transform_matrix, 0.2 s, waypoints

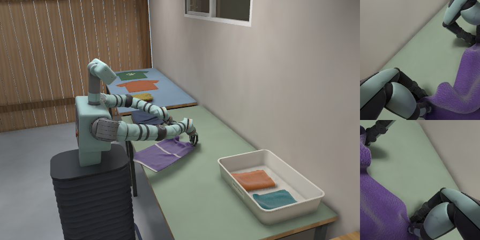R 654 59 13, -4 -2 -100, 85 53 -5, 0, tips 12 24 104, 17 36 103, 3 38 105. L 587 204 40, 1 0 -100, -98 -19 -1, 0, tips 12 -25 104, 18 -38 104, 3 -38 105. Base. Camera -70 -1581 939, 33 86 -38, 93 -37 -3
right matrix: -0.529 0.848 -0.043 0.654 0.849 0.529 -0.023 0.059 0.003 -0.048 -0.999 0.013; gripper: 0.000; thumb: 0.012 0.024 0.104; index: 0.017 0.036 0.103; middle: 0.003 0.038 0.105
left matrix: 0.192 -0.981 0.006 0.587 -0.981 -0.192 -0.001 0.204 0.002 -0.005 -1.000 0.040; gripper: 0.000; thumb: 0.012 -0.025 0.104; index: 0.018 -0.038 0.104; middle: 0.003 -0.038 0.105
base: 0.000 0.000 0.000

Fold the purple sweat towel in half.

right matrix: -0.521 0.853 -0.041 0.652 0.854 0.520 -0.020 0.055 0.004 -0.045 -0.999 0.028; thumb: 0.016 0.057 0.090; index: 0.014 0.020 0.093; middle: 0.005 0.028 0.099
left matrix: 0.197 -0.980 0.001 0.587 -0.980 -0.197 0.002 0.204 -0.002 -0.002 -1.000 0.055; thumb: 0.016 -0.055 0.091; index: 0.015 -0.020 0.094; middle: 0.004 -0.028 0.099
